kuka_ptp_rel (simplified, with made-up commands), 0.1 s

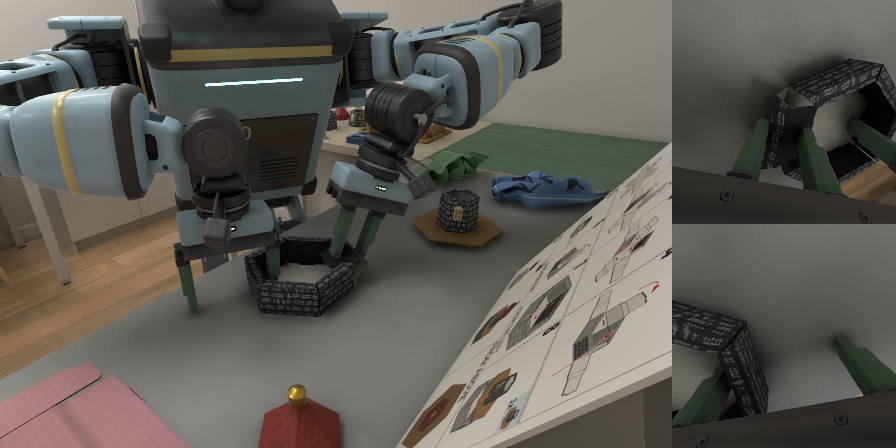R joints 119 33 -94 115 -96 87 -99, 443 -111 15, 0 -2 -100, 2 -100 2, 99. L joints 135 35 -111 118 97 -53 79, 442 61 41, 1 -35 -94, 0 -94 35, 30. Torso joints 318. Base. Camera 919 -150 337, -84 33 -44, 38 93 -1

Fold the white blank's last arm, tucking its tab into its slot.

R: PTP_REL {A1 0.13, A2 0.09, A3 0.09, A4 0.12, A5 0.10, A6 0.08, A7 0.02}
R: GRIP(100.0)
L: PTP_REL {A1 1.01, A2 -3.02, A3 -0.25, A4 -1.40, A5 0.56, A6 -2.93, A7 1.60}
L: GRIP(30.0)
SET_torso({t1 -1.1})
